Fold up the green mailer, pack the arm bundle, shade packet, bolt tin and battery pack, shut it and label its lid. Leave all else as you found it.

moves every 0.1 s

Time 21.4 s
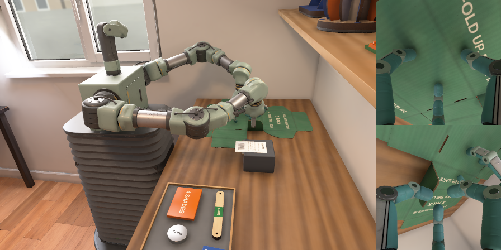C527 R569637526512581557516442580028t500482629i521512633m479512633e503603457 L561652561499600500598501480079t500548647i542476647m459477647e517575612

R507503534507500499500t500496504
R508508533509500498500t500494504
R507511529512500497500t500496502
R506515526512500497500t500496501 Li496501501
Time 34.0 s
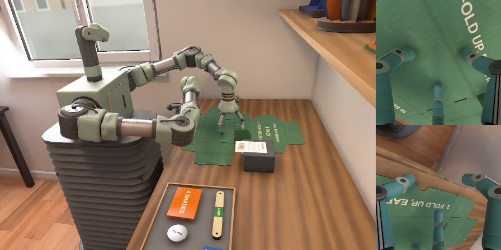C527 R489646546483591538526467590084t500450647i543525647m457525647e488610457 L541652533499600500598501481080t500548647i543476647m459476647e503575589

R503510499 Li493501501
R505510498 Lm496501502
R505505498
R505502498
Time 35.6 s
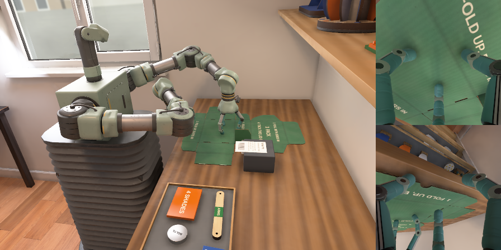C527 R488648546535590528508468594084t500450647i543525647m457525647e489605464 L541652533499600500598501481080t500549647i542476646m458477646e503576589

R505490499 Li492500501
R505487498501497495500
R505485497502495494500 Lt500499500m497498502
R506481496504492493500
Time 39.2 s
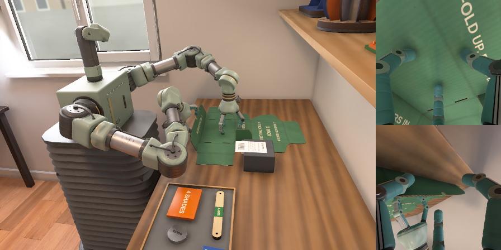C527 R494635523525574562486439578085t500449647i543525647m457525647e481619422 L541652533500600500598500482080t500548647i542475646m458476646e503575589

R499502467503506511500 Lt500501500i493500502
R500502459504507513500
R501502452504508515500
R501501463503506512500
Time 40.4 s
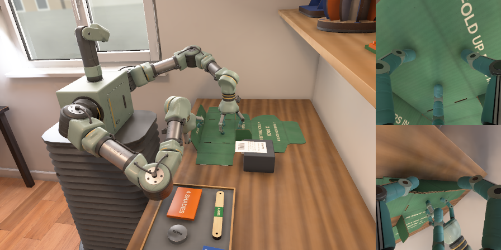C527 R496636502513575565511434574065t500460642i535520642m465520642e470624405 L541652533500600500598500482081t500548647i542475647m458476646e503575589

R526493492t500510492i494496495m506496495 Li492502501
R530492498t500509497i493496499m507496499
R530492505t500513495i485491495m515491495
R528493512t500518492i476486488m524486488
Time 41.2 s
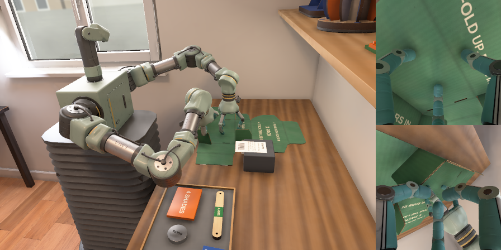C527 R513631508512574566512433573028t500476632i518510631m482510631e477618414 L541652532499600500598501482081t500548647i542475647m459476647e503575589

R496509535t500487502 Lm499492502
R493513533t500488504
R492514528m499501500 Li491503500
R494509519t500491504
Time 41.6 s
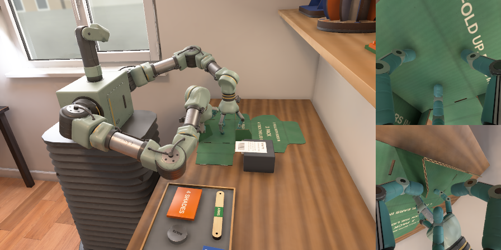C527 R512634519511575565512434574047t500464633i526515633m474515633e481620423 L541652533499600500598501482081t500548647i542475646m458476647e503575589

R495504512t500497502
R497502506t500500502
Rt500503501
Rt500504500 Lt500499500
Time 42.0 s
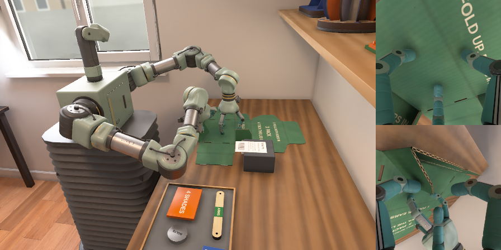C527 R510635523512574566512433573049t500463635i526515633m474515633e481621425 L541652533499600500598501482081t500548647i542475646m458476647e503575589

Rt500505500
Rt500505500 Li492503501
Rt500505500
hold
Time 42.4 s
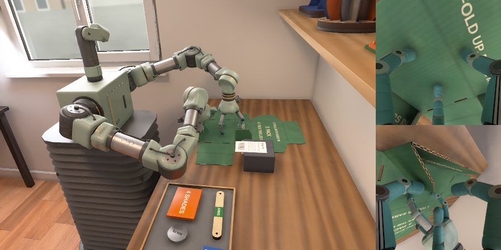C527 R510635523512574566512433573045t500468635i526515633m474515633e481621425 L541652533499600499598501482081t500548647i542475646m458476647e503575589

Rt500503500 Lm500492501
R499500501
Li492504501
Rt500500499
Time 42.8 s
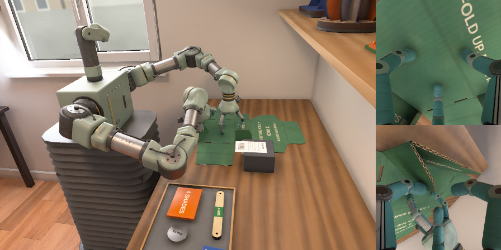C527 R510635523512574566512433573043t500471635i526515633m474515633e481621425 L541652533500600500598500482081t500548647i542475646m458476646e503575589

hold
hold
hold
R502495492
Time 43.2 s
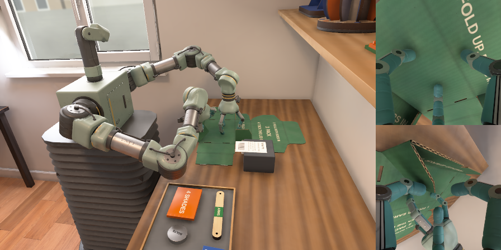C527 R510635523512574566512433573044t500470634i526515633m474515633e481621425 L541652533500600500598500482081t500548647i542475646m458476646e503575589

R503490484t500499500 Lm500493501
R501486476 Li491504502
R497484473499500501500
R498484468496500501500 Li491505502m500493502
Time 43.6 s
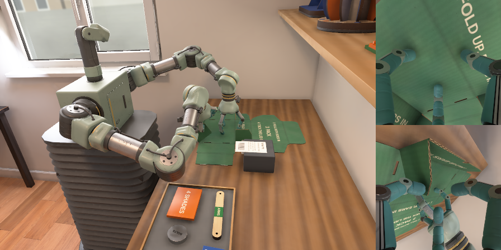C527 R510630514511575565512434574044t500469634i526515633m474515633e480619419 L541652533500600500598500482080t500548647i542476647m458476646e503575589

R502487463491500502500t500500499
R507496456489500502500t500501499
R509505450488500503500
R510514447487500503500
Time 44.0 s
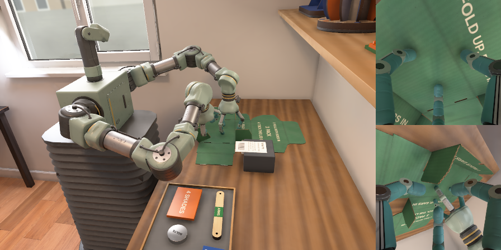C527 R513630498509583555514444582044t500470633i526515633m474515633e477610411 L541652533499600501598501482080t500548647i542476647m458476647e503575589

R510519447487500503500 Li492504501
R509524449487500502500
R508527451487500502500
R507530457487500502500
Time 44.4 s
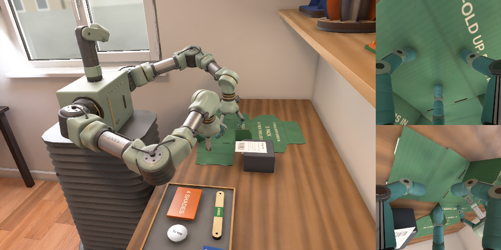C527 R516639479507591541515458590044t500470633i526515633m474515633e473606402 L541652533499600501598501482080t500548647i542476647m458476647e503575589

R506531464487500503500 Li492504500m500492501
R505529475487500503500
R504525484487500502500
R502520493487500502500 Lt500501500i491504500
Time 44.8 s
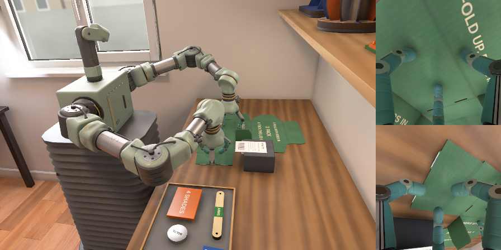C527 R518649469505596526516473595044t500470633i526515633m474515633e472605400 L541652533499600500598501482080t500547647i542476646m458476646e503575589

R501517497488500502500
R501514501492500502500
R501512503
R501508505 Li491504501
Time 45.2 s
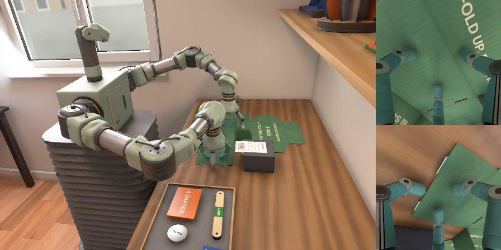C527 R518655469503598517516483597044t500470633i526515633m474515633e474604403 L541652533500600500598500482080t500548646i542476646m458476646e503575589

R501504506
R501501507
R501500507501500500500t500499500 Lm500492502
R501499505507500499500
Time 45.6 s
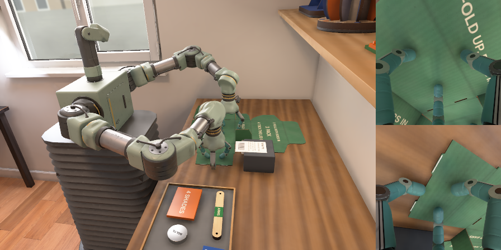C527 R518655471503598518516482597045t500468633i526515633m474515633e475604405 L541652533500600500598500482080t500548646i542476646m458476646e503575589

R501498504513500497500
R500497502517500496500
R500497502517500496500t500503500
R500496502516500497500t500504500 Li490504501
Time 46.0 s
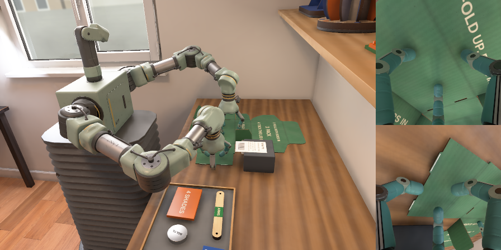C527 R518653471507593535516464592046t500466633i526515633m474515633e470610400 L541652532499600500598501482080t500548647i543476646m459476646e503575589

R500496502515500498500t500505500
R500493502516500498500t500506499
R500490503516499497500t500507499
R501484505516499497500t500508498 Li489504501
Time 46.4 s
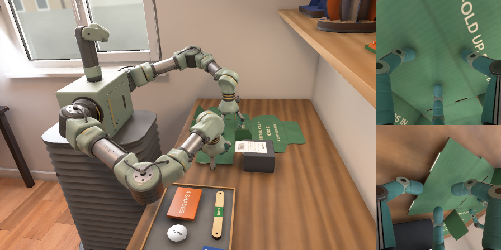C527 R518650471509586550515449585047t500466634i526515633m474515633e465616395 L541652532499600500598501482080t500548647i543476647m459476646e503575589

R501478508514499497500t500509498
R502473515t500510497 Lm498492502
R504472522
R505474530500499500500t500508499 Li488504500
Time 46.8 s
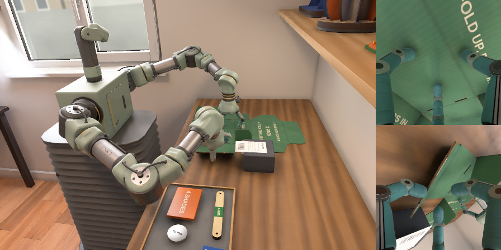C527 R519640474510581558514441580041t500474630i526515633m474515633e465615394 L541652532499600500598501482080t500548647i543476647m459476647e503575589

R506480533497500501500 Li487504500m497491502
R505494530493500501500t500501502
R504508523491500502500t500497503
R503523517490500502500t500494505
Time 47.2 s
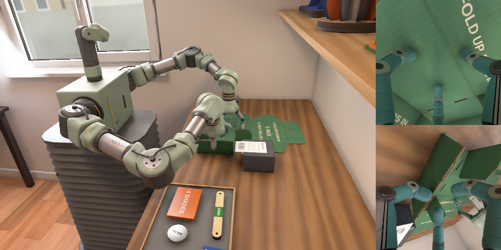C527 R521638483509586551514449585038t500479628i526515633m474515633e472610402 L541652533499600500598501482080t500548647i541476646m458476647e503575589

R502534514491500502500t500490508
R502534511t500493504 Lm499491501
R502527509t500495502
R502511510
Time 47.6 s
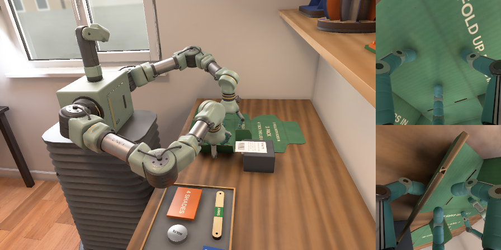C527 R521650487508589545515454588045t500468635i526515633m474515633e475613407 L541652533499600500598501482081t500548647i541476646m458476647e503575589

R502494513t500499500 Lm499492501
R503479513505500499500t500501499
R503472513510500498500
R503470516510500498500t500504498
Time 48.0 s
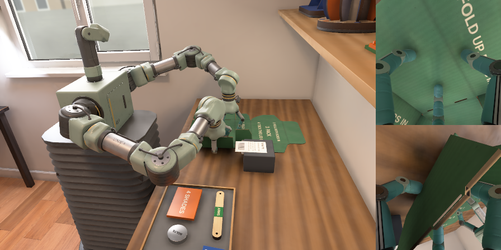C527 R522643491509586551515448584047t500465634i526515633m474515633e476613408 L541652533500600500598501482081t500548647i541476646m458476646e503575589

R504471521505500499500t500505498 Lt500499500i490505500
R505474529497500500500t500506498 Lm499492501
R506479534491499502500 Li489505501m499492502
R507485538486500503500t500504499
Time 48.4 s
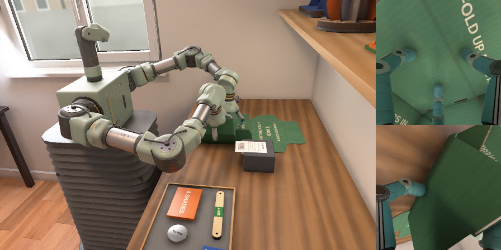C527 R524635500508588547515452587044t500470632i526515633m474515633e481607416 L541652533500600500598500482080t500548646i542476646m458476646e503575589

R506488536485500503500t500500501i499499500m501499500 Lm500492502
R504478522496500501500t500501500i495497498m505497498
R500464505509500498500t500504499i492495496m508495496
R499455495519500496500t500506497i491495496m508495496
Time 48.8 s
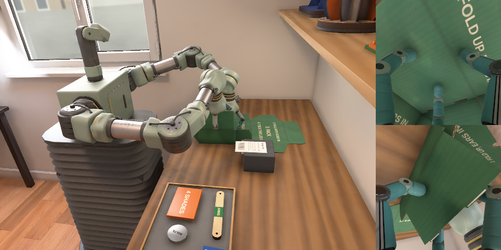C527 R525626507508589545515454587035t500471632i521512630m479512630e485597426 L541652533499600500598501482080t500548647i541476647m457476647e503575589

R499459495521500496500t500500499i504502502m496502502 Lt500501500i491505500
R502476507517500497500t500497501
R504495519512500498500m493504503
R505512527i503502501
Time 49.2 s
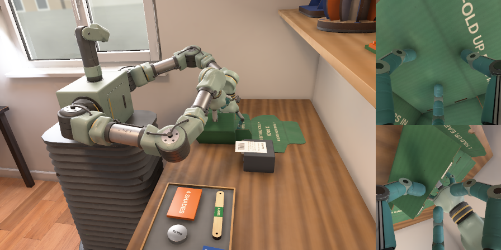C527 R525618511511578562513437577043t500470632i525514633m475514633e484602422 L541652533499600500598501482080t500548646i542476646m458476647e503575589

R505518525502499499500t500499501
R501506511496497498500
R497488496490494497500t500499501
R494473486486491496500 Lm501491501
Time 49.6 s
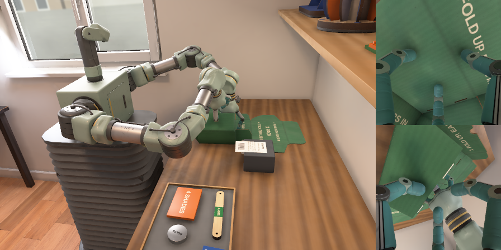C527 R525619514510581557508442581044t500469633i526515633m474515633e485602426 L541652533499600500598501482080t500548646i541476646m458476647e503575589

R493469484484489496500
R494472489483488496500
R495478495482487496500t500501500 L497514501
R497485502482486497500 L497501501
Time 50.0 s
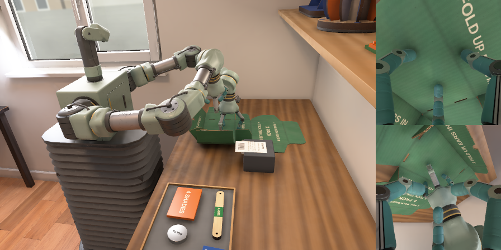C527 R523610510507591540491460591044t500469633i526515633m474515633e486583429 L541652533499600500598501482080t500548646i541476646m458476646e503575589

R498491506483487498500 L497488501i491504501
R499495505489491499500 L497485501
Li503499500m500501500
Li507497499m500507499
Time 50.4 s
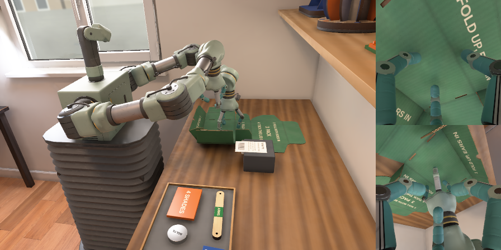C527 R523608511505596529481472594044t500470633i526515633m474515633e486574436 L541648533500600500598500481078t500548646i535479647m459469647e502573590

R497498499500500500500 Li508496499m500508499
hold
Rt500498500i503502501m497502501 L500497500500499500500t500496500i496503495m502504500
Rt500494506i511506511m490506511 L500492501499492501500t500489493i490506489m509506492
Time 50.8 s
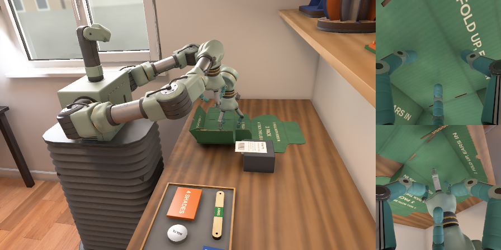C527 R523608511505596529481472594046t500469633i527515633m473515633e486573436 L541648533500600500598500482075t500547646i538478644m459476646e502573590

R499500501499500500500t500480513i513508512m487508512 L501485503499484501500t500488491i488507488m510506491
R500504506496498500500t500479512i517510511m484510511 L504481508499479502500t500489488i489506490m511507487
R503509514493496500500m489507505 L507480513499477502500t500489491i490506495m510506491
R505518522491495501500 L509483518498477503500i497502498m510506495
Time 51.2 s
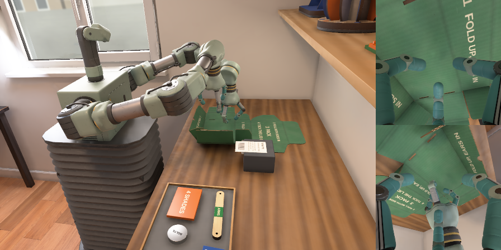C527 R524611514504597524479478595087t500448647i544526646m456526646e486572440 L542642537498600498600502508043t500531634i524486633m473485633e501571592

R507526528491495501500 L511485522498477502500t500494498i495503500m503502499
R508537529490495501500 L513488524499477502500t500497500m504502500
R508545528490494500500 L513490524499478502500t500496500
R506551523490494500500 L513492524499478502500t500504502i497502498m505503498
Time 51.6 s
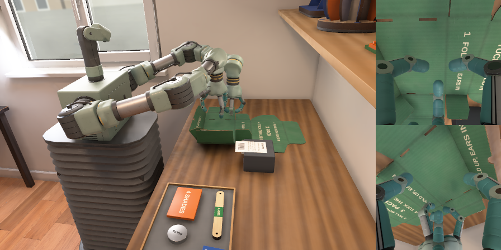C527 R527625525501599511472489595089t500447646i545526647m455527646e488575457 L547638546496600495593506536034t500526633i521488633m478487633e499570596

R505553518491494500500 L514494524499478502500t500498500i500500499m502501500
R503554513491495501500 L514495525499477502500
R502551509492496500500 L514497525499477502500i501499501
R500543506495497500500 L513498525498477502500
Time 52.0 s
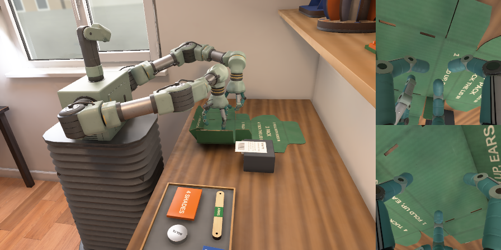C527 R528644529500600500466499594089t500447646i545526647m455527646e488584470 L553637555495600492579509561032t500525633i521488632m480488633e498571600

R499535503 L513499525498477502500
R499526500 L513499525499477502500
R499520499 L514500525499478502500
R498514499 L513502524499478502500
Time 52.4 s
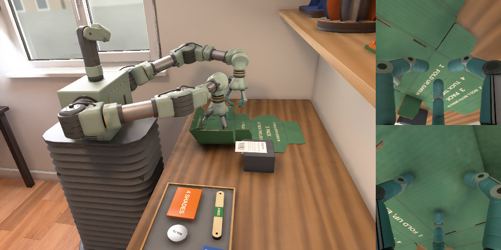C527 R529652530500600501465500594090t500447646i546526646m455526646e488590472 L558637564495599488558513580032t500524633i521488633m480488633e497573602

R498516499m499500501 L513504524499477502500
R498516499 L513507522499477503500
Ri500501502 L512508520498477502500
Rt500501501 L510510515498478502500
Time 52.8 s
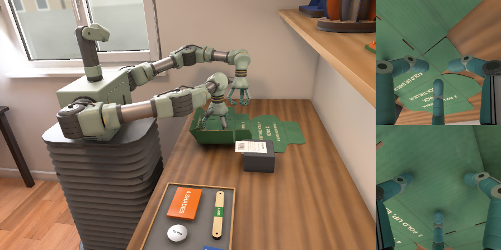C527 R528652530500600501465499594090t500446646i546526645m454526646e488590472 L562639572496599484533516593032t500524633i521488633m480488633e497577603

Rm499501502 L507512511499479502500
L504518506499485502500
Ri500502503 L501525502
Rt500501501 L500529500500498500500
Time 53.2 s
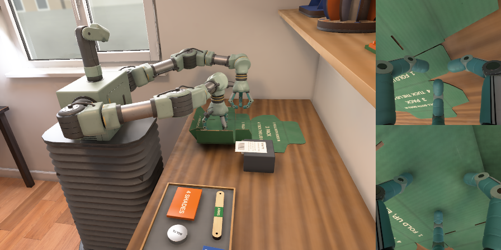C527 R529652530500600501465499594090t500447647i546526646m455526646e488590472 L563647574497598482516518597032t500524633i521488633m480488633e498581604

Rm499502502 L500529499
Rt500501501 L499524498
Rm498502502 L499517497
L499509495
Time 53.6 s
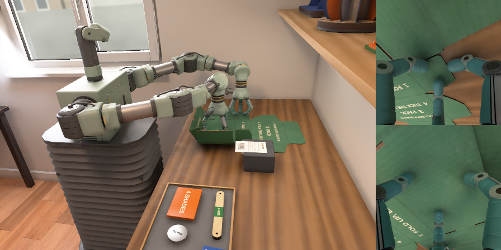C527 R529652530500600501465499594089t500447647i546526646m455526647e488590472 L563655574497598483516517597032t500524633i521488633m480488633e498586604

Rt500501500i501502502m498502501 L499503493
L499501492
Ri501503502 L499500493499500500500
Rm497502501 L499499494493501501500
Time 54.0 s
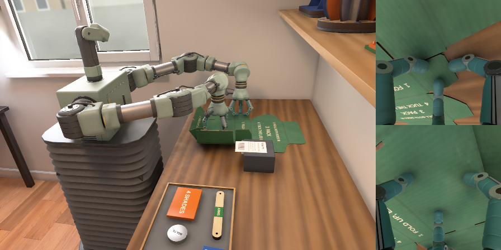C527 R529652530500600501465499594089t500447647i546526646m455526647e488590472 L563655573498598483516517597034t500527633i521488633m480488633e498586604

R498517499 L499498495486501503500t500497500
L499498496483501504500
L499498496482500504500t500494499
L499498495484500503500
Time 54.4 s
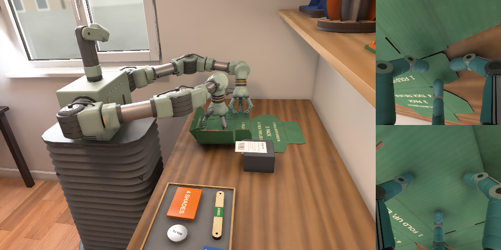C527 R529652530500600501465499594089t500447647i546526646m455526647e488590472 L563653573495594465515535592034t500528634i521488633m480488633e498589606

Rm497503501 L499497495485501503500t500493498
Rt500502500 L499495495485501504500t500492498
Ri501504503m496503501 L499491494483501504500t500491498
L498485492484501504500t500491497
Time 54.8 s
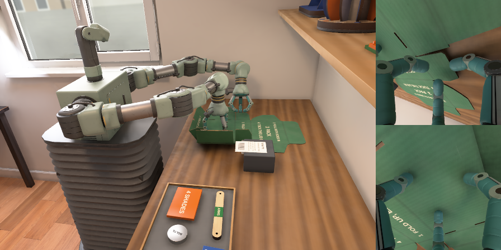C527 R529652530500600501465499594089t500447647i546526647m455526647e488590472 L563650573492586450514551585034t500528634i521488633m480488633e498592605

L497480488485501503500t500490497
Ri502504502 L496475482t500489496
L495473476
L494474469499501500500
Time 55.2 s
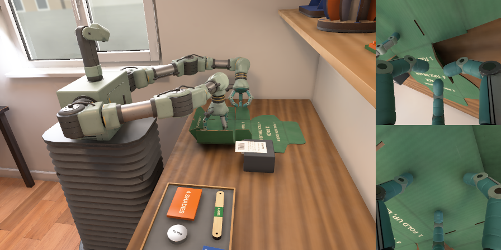C527 R529652530499600501465499594089t500447647i545526647m455526647e488590472 L562641568490581442514559579027t500516627i521488633m480488633e498590605

Ri502505502 L493479466502500500500
Rt500501500i502504501m495503501 L493486466500500500500t500503504
L493494465497500501500t500505505e500497498
L493502466493500501500t500507505
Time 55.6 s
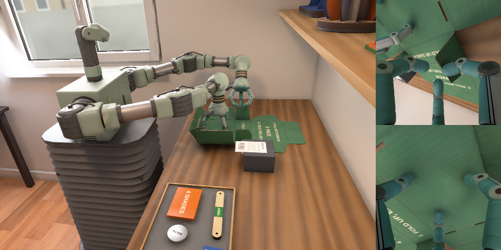C527 R529652530500600501465499594089t500448646i545527647m454527647e488590472 L560637556490580441514560579028t500518631i521488633m480488633e497587606

Ri503503501 L493507467491500502500t500508505
L494512470488500502500t500506503
Rm495502500 L495515474487500503500t500505502
L496519478489500502500t500503501
